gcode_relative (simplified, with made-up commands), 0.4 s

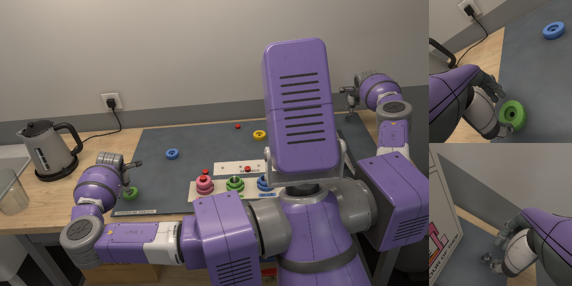R 691 -502 68, 0 -1 -100, 94 -35 0, 24, tips 15 27 124, 24 66 126, 6 66 125, -10 40 66. L 555 456 65, 0 0 -100, -99 -17 0, 47, tips 15 -16 124, 24 -78 125, 6 -78 125, -10 -40 66. Base. Camera -369 233 855, 80 -10 -59, -22 -97 -12

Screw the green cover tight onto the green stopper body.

T1 G91 G1 X0.0 Y0.0 Z0.0 A0.0 B0.0 C0.0 S24.8
T2 G91 G1 X0.7 Y4.0 Z-4.1 A0.0 B0.0 C0.3 S62.1
T2 M100 (thumb) 0.0 2.1 0.4
T2 M100 (index) 0.0 -1.7 0.0
T2 M100 (middle) 0.0 -2.3 -0.1
